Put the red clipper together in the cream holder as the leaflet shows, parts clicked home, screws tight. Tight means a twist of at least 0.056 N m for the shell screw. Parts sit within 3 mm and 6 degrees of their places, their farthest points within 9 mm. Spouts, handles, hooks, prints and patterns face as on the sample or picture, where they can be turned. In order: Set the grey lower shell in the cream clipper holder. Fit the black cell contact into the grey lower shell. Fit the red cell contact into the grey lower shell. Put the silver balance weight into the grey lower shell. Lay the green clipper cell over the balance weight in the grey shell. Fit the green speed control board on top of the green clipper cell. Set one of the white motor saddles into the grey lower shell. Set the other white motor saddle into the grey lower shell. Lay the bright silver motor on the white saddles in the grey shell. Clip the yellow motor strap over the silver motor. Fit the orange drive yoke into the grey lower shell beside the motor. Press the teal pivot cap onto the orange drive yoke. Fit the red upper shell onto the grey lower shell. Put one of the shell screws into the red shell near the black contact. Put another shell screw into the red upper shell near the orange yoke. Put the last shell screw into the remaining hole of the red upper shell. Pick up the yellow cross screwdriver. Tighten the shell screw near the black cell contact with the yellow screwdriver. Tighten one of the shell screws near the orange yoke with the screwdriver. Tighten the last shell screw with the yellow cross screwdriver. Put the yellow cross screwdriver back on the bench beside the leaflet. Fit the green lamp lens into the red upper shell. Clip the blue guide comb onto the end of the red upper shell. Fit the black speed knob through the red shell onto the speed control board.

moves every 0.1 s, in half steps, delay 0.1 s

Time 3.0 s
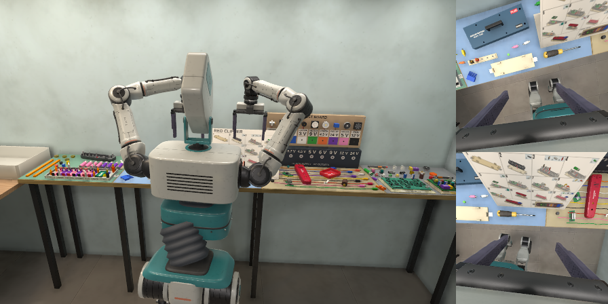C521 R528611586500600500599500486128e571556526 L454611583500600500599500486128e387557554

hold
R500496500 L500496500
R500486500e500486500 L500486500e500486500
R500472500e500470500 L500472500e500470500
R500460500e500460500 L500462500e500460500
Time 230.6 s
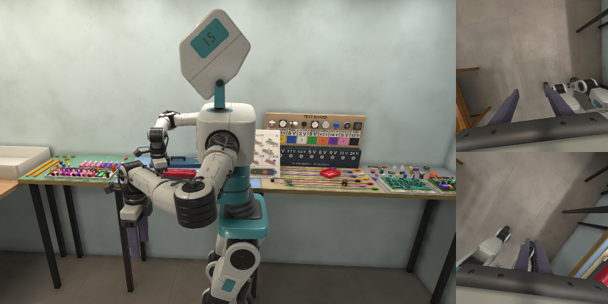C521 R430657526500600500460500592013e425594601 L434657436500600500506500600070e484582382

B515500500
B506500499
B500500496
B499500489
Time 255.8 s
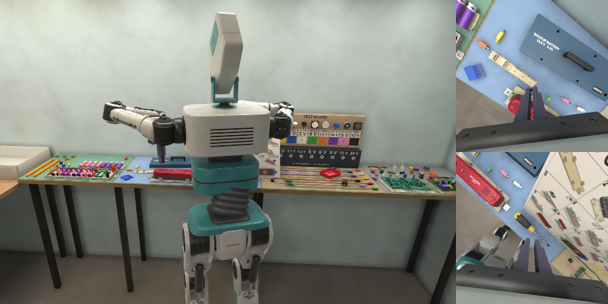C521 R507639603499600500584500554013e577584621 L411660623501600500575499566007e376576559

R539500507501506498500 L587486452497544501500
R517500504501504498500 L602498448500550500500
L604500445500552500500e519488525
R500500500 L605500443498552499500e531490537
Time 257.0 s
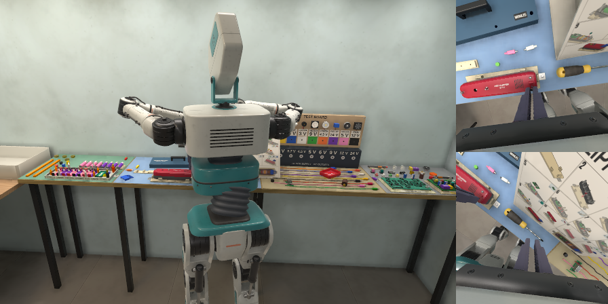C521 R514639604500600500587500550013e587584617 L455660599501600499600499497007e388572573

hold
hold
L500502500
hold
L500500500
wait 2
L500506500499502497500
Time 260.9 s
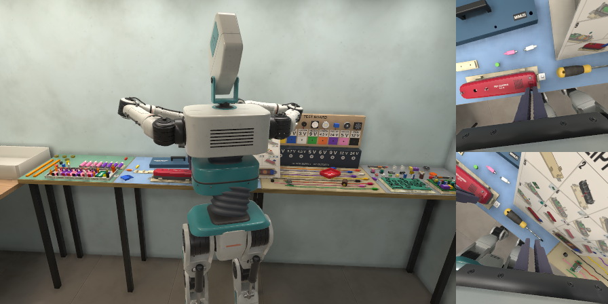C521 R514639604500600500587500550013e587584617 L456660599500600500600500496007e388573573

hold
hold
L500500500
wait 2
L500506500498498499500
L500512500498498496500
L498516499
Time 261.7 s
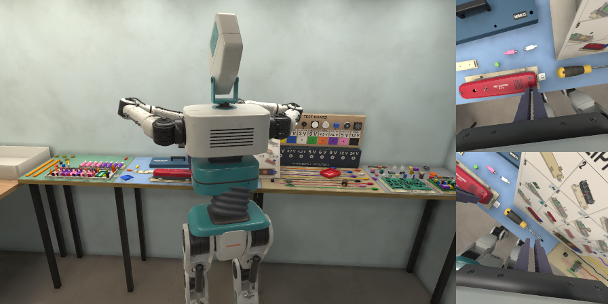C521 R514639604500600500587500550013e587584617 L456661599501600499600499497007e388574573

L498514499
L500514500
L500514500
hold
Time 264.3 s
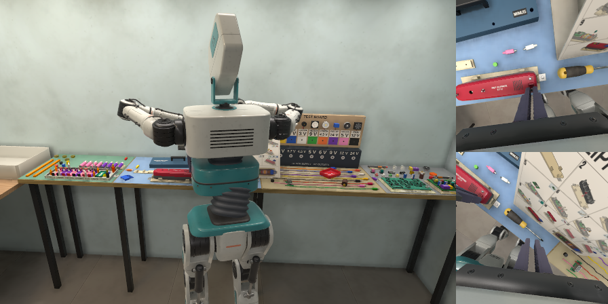C521 R514639604500600500587500550013e587585617 L456663599502600499600498497007e387575573

L504502501
L503502502
L501502503
L500502500
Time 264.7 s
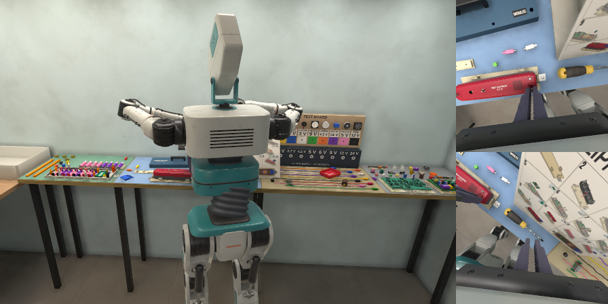C521 R514639604500600500587500550013e587585617 L456663599502600499600498497007e388575573

L499502497
hold
L500504500
L500508500
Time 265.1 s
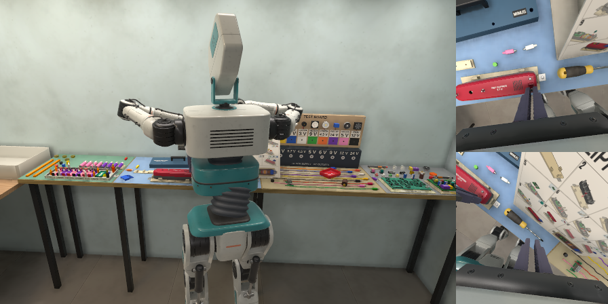C521 R514639604500600500587500550013e587585617 L456663599502600499600498497007e387575573

L500510500
L500512500
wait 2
L500504500
L499498502
hold
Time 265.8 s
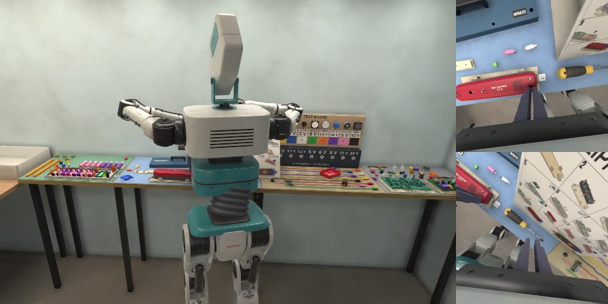C521 R514639604500600500587500550013e587585617 L456663599502600499600498497007e387575573

hold
hold
L500502500
L500504500
L500504500
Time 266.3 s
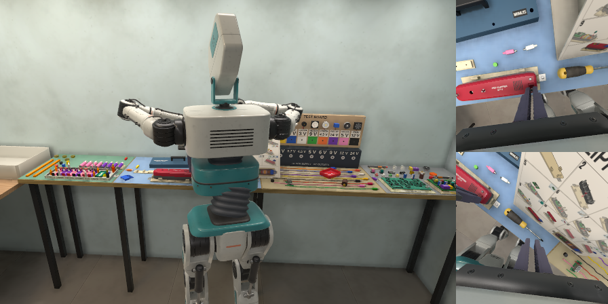C521 R514639604500600500587500550013e587585617 L455663600502600499600498497007e387575573

L500506500
L500508500
hold
hold
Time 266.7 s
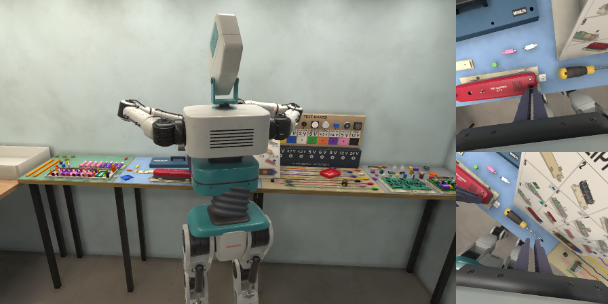C521 R514639604500600500587500550013e587585617 L456664600502600499600498497007e387576573

hold
hold
L500502500500500500507
hold
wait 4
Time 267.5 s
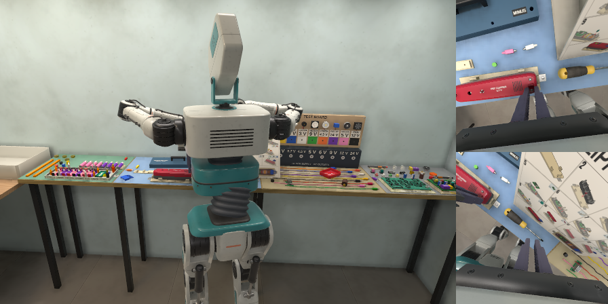C521 R514639604500600500587500550013e587585617 L456664600502600499600498497014e387576573

R499502502500504500534 L500492500
R497504501500514500500 L500478500
R493510500500532500500 L494468487500504500500
R490518501500552500500 L484468458501510503500
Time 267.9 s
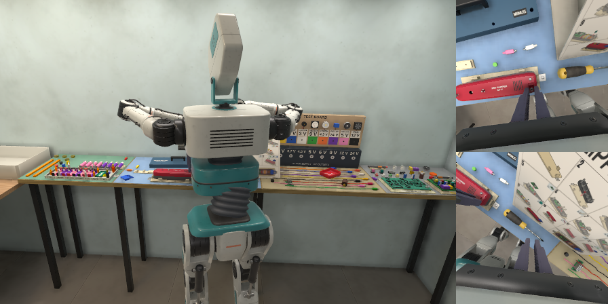C521 R514640605500600500589500545013e587585618 L456662600502600499600498497014e387575572

R486522500500568500500 L478476447502512504500e477478473
R486524500500576500500 L481486456501510503500e481482478
R486526500500578500500 L489494473499506502500
R484526502500578500500
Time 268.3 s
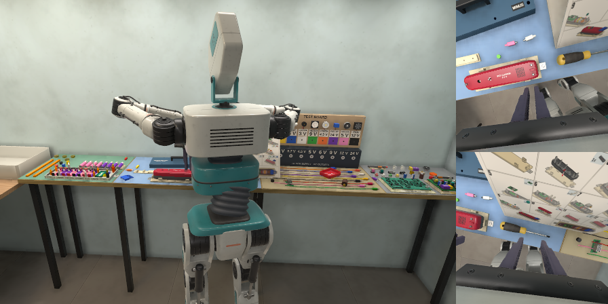C521 R511644604500600500600500499047e584586618 L452657590500600500599500489014e383571567

R484524502500578500500
R484524499502578501500 L500500500
R484526499502578501500
R483526501500580500500
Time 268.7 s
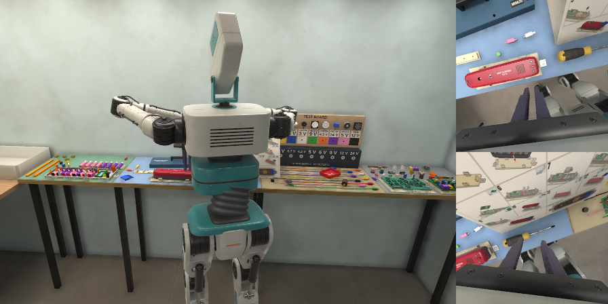C521 R508649605501600500586499449047e581590619 L451657589500600500599500488014e382571567

R484524502500580500500
R484524502502578501500e489512502
R488524499502574501500e490514501
R490522501500568500500e493516500
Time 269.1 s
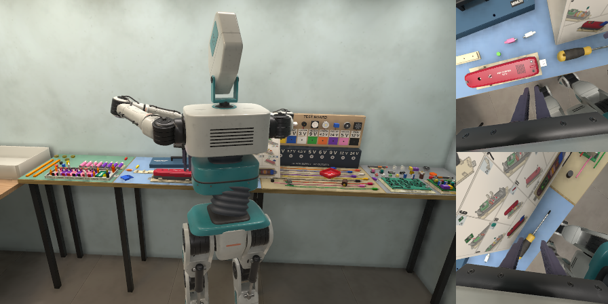C521 R504656605500600500535500406047e577593620 L451657589500600499599500488014e382571567

R491524499500552500500e496518499
R493530500502530501500e498514499
R494532501502514501500e497514498
R497530501500504500500
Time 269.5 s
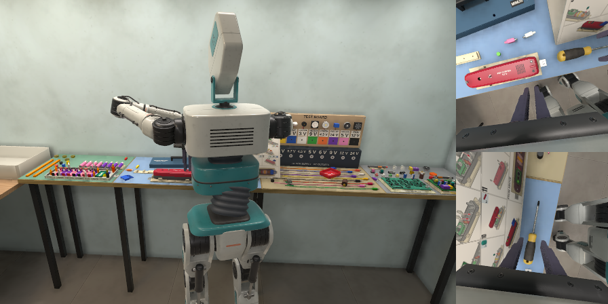C521 R502661605500600500498500400047e576597620 L451657589500600499599500488014e382571567

R498522499
hold
R500502500
hold
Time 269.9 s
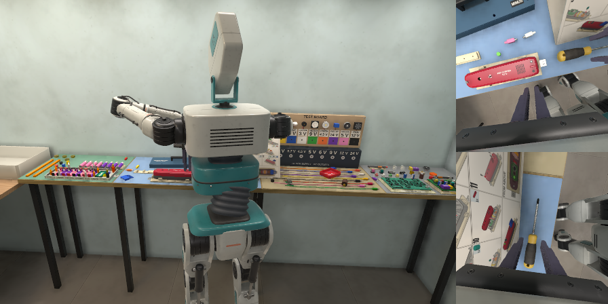C521 R502666605500600500494500400047e575599619 L451657589500600499599500488014e382571567

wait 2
R498512499
R495522497
R495528497
R496528499
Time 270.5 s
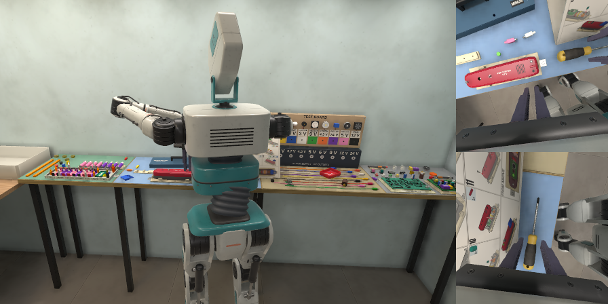C521 R501669604500600500494500400047e575600619 L451657589500600499599500488014e382571567

R500530500
R500528500
R500524500
R500522500
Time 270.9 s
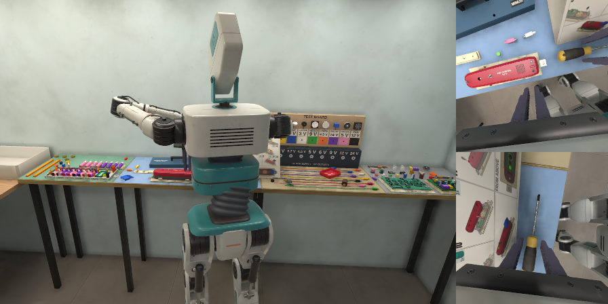C521 R501675604500600500494500400047e574604618 L451657589500600499599500488014e382571567

hold
R500502500
R500500500499500502460
R500500500500500500460
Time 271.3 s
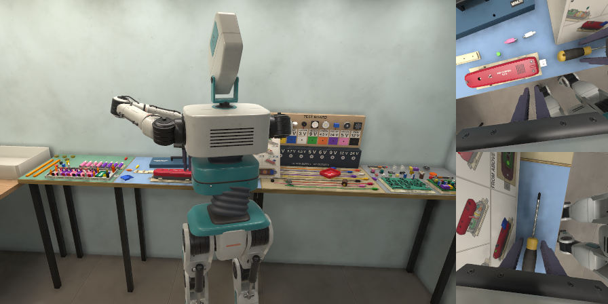C521 R501678604500600500494500400047e574605618 L451657589500600499599500488014e382571567

R500500500500500500460
R500500500500500500460
R500500500500500500490
R500500500500500500490
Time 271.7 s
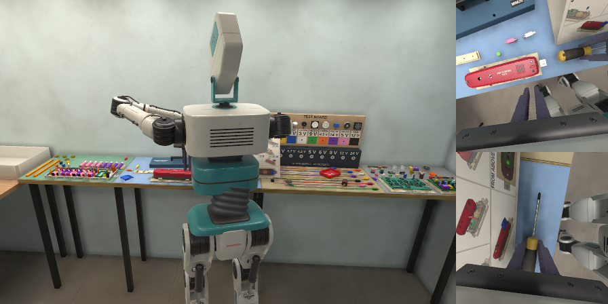C521 R501678604500600500494500400029e575605618 L451657589500600499599500488014e382571567

R500500500500500500490
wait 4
R500486500 L498488506505510496540
R500470500 L496472514511520491500
R500448500 L491446525519536482500
R497430501 L488426535527554474500
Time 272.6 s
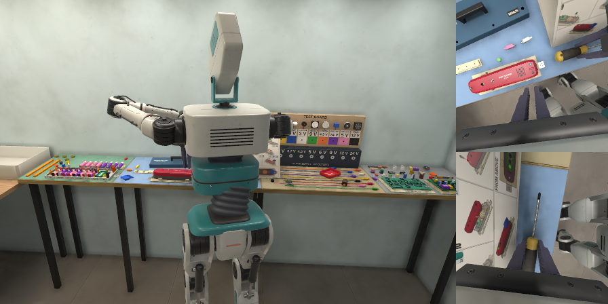C521 R501675604500600500494500400029e575604618 L451654590503600503598497481014e380570563

R485422504500498507500 L488414540533564472500
R467422507499494516500 L488408540534566470500
R439426512498488532500 L489404541534568470500
R411428518495482547500 L489404538534568470500
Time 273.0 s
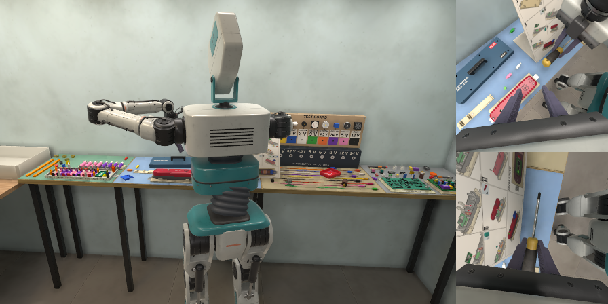C521 R495656605490600499498499400029e575597620 L448633600534592520573488433054e368572541

R399428522494478556500 L489408534533566472500e487512458
R396426522496478557500 L490414529532560473500e497508486
R403430519495480554500 L494436523523544479500e501504503
R414436517496482550500 L496464514515528488500
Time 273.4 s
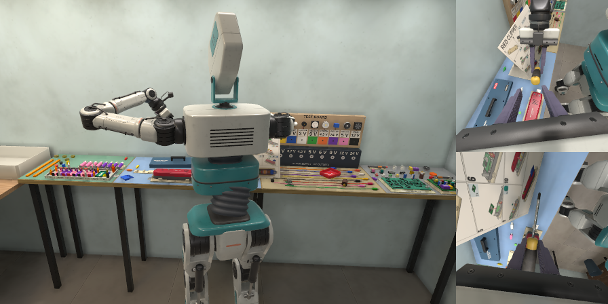C521 R474640610452587490515497401029e579598619 L445613607561577518533496406054e365575532

R439452512497488537500 L498484506509514494500
R464470507500492522500
R482488502501496510500 L500500500500500500500
L500500500
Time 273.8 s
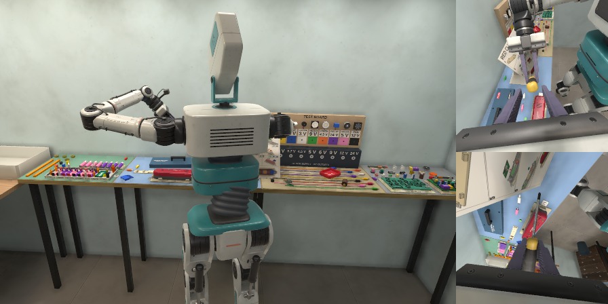C521 R462631612434574484524500403029e578603618 L445609608566573516524500403054e365575533

R500500500
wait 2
L509512501
L519524503
L530536506
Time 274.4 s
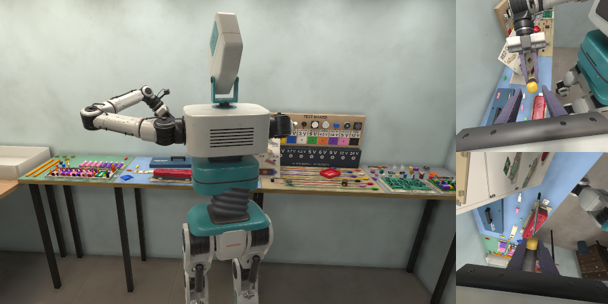C521 R462631612434574484524500403029e578603618 L446610608566574516524500403054e365575533

R500498500499500502500 L536542507
L539544509
L539544509
L533536508
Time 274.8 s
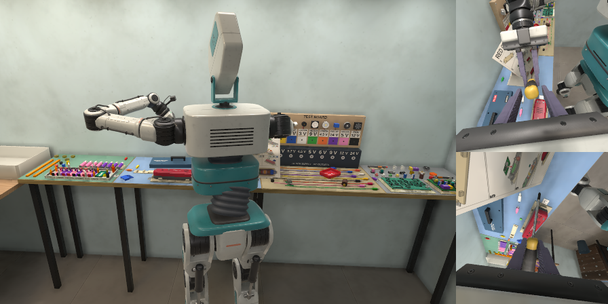C521 R462631612434573484524500403029e578603618 L452618610566574516524500403054e366577538

L524526507
L512514503
L504504501
hold
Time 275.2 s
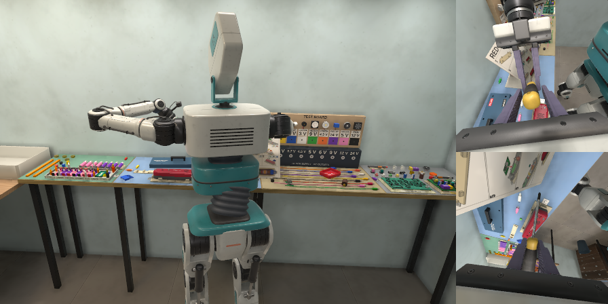C521 R462631612434573484524500403029e578603618 L459625611566574516524500403054e367579542

L500500500500500500460
L500500500500500500460
L498500499500500500460
Le499492497
L500500500500500500460
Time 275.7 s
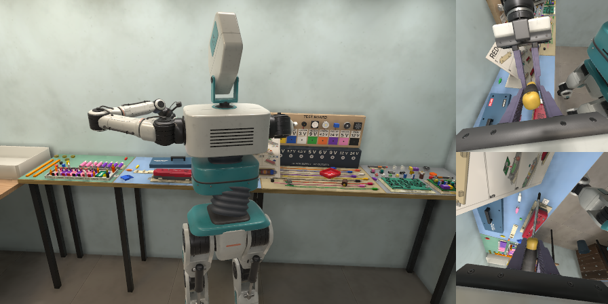C521 R462631612434573484524500403029e578603618 L459625611566574516524500403041e367579542

hold
hold
R500500500
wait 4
R500500500500500500515
hold
hold
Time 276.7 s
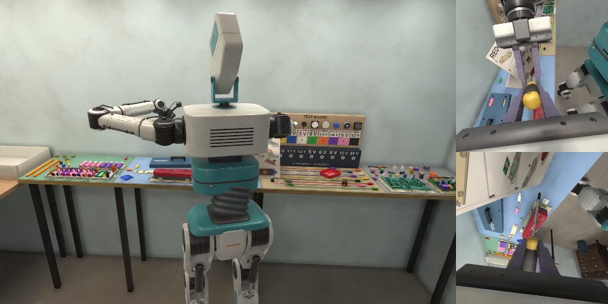C521 R462631612434573484524500403029e578603618 L459625611566574516524500403035e367578542

hold
hold
hold
R504496501
R512486503
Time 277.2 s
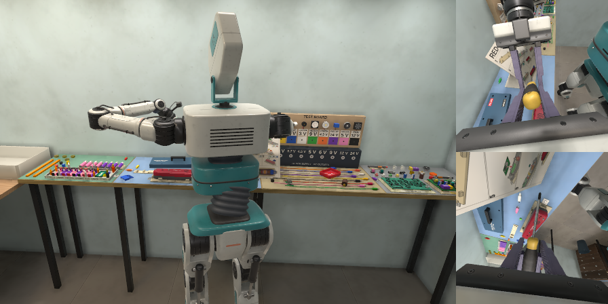C521 R462631612434573484524500403044e578603618 L459626611565574516524500403035e367578542

R526472505
R539456509
R541454511
R532466507
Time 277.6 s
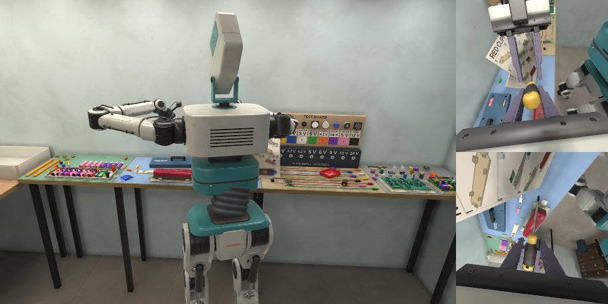C521 R468624614434573484524500403044e582600617 L459625611565574516524500403035e367578542

R517482504 L498490499
R506492502 L497474501
L488470499493486500500
L474478499474460502500
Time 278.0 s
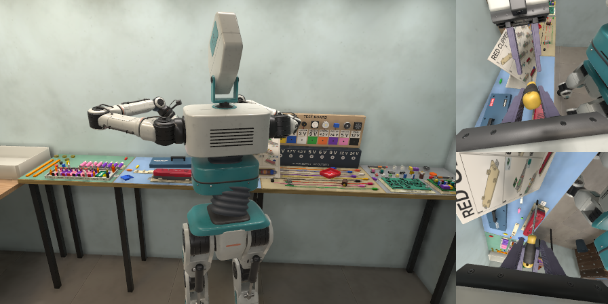C521 R471620614434573484524500403044e586598616 L458622611565574517526499403035e367577542

L462490499462442503500
L455498499457434503500
L452502497455432503500e498474484
L452502497455432503500
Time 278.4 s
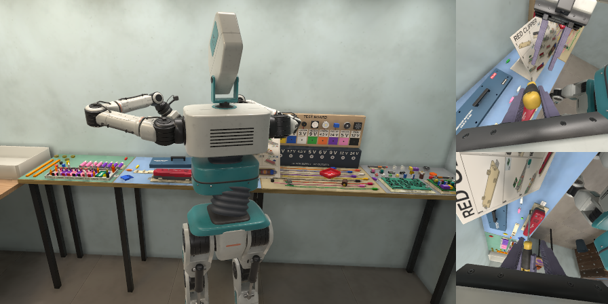C521 R472620614434573484524500403044e586598616 L451620611556580521560478423035e366573538

L453502495455430503500
L454502493455430503500
L452502492453432505500
L452502492453430505500e508476510
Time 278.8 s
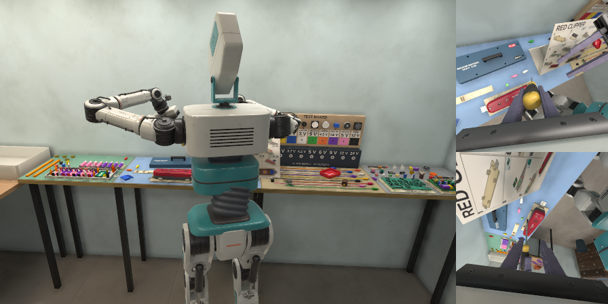C521 R471620614434573484524500403044e586598616 L440621610543588518589462474035e367569537

L454502493461428505500e506476502
L453500495471424507500
L452500497477422509500
L452500497482420509500
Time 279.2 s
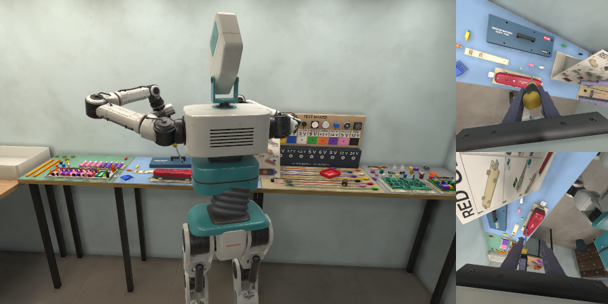C521 R471620615434573484524500403044e586598616 L430621608531594511587467536035e368564538

L452500497482420509500
L450500496481420511500e503480495
L450500496482420512500e508476503
L453500495482420512500e508478506
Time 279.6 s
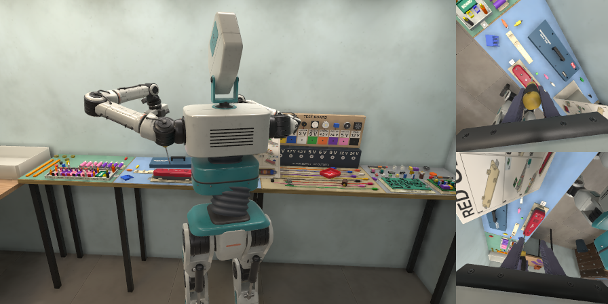C521 R471620614434573484524500403044e586598616 L417622607514598511545484588035e368562536

L454500493483420511500
L456500494483424511500
L466502494487440508500
L479508496492462504500
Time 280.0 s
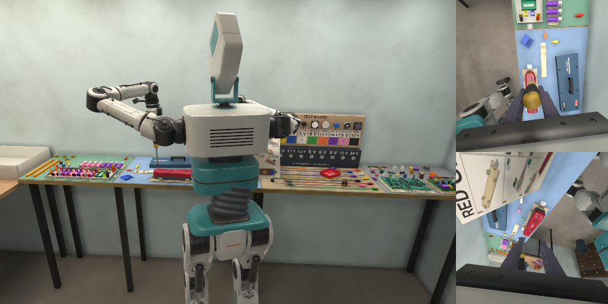C521 R471620614434573484524500403044e586598616 L407622606502600502489498599035e370558538

L489508498496482502500
L496504499499494502500
hold
hold
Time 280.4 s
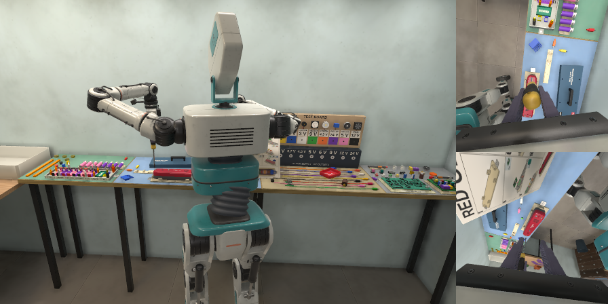C521 R471620615434573484524500403044e586598616 L405623606500600500476500597035e370558539

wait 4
L506504502
L511508502
L509510501
L503510499
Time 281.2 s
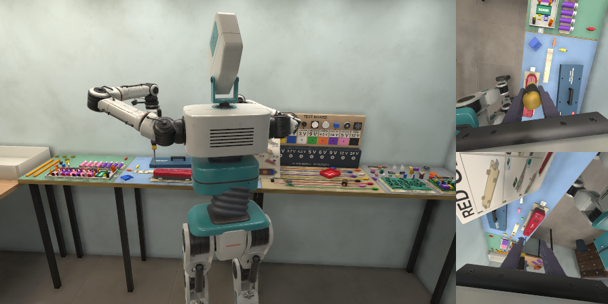C521 R471620614434573484524500403044e586598616 L406624606500600500477500597035e371558540

L500510500
L500510500498506499500
L501512498498534499500
L501512496500566500500e496506495
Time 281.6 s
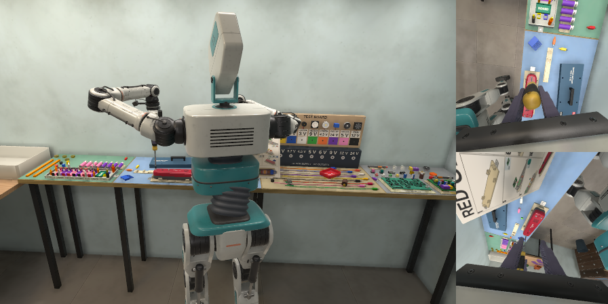C521 R472620614434573484524500403044e586598616 L407625606500600500477500597035e371558540

L499512494499582497500e496506495
L496512495499584497500
L498512496498584499500
L498512496498584499500
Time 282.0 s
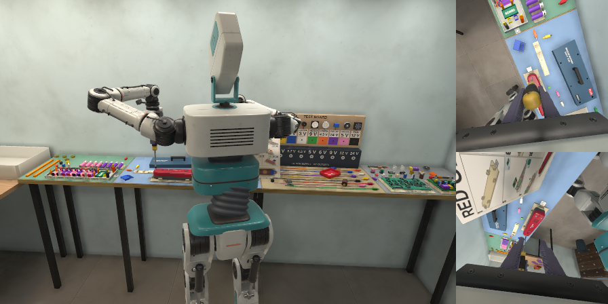C521 R472620614434573484524500403044e586598616 L407625605500600500533500594035e370559539

L497512498498584499500
L495512497498584499500e496508495
L495512497500584500500e498506496
L495512497500584500500e496508495
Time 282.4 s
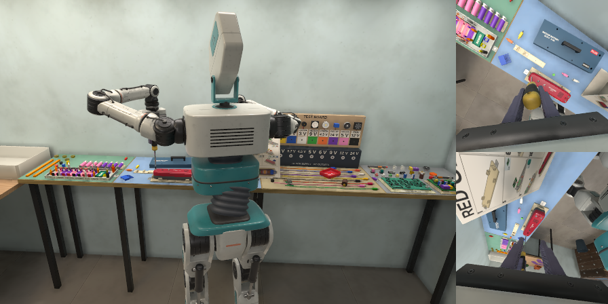C521 R472620614434573484524500403044e586598616 L406625605500600500578500562035e369561539

L494512498498584499500e497510498
L496512499498584499500e497510498
L496512499500584500500e497508498
L494512501500584500500
